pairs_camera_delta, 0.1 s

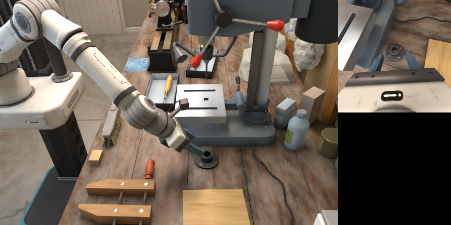R 78 97 869, 68 44 59, 31 56 -77, 64. Camera 1537, -7 -80 -59

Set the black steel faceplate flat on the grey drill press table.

position x=+15 y=+16 z=+18 rotation rx=+0.0 ry=+0.0 rz=+0.1
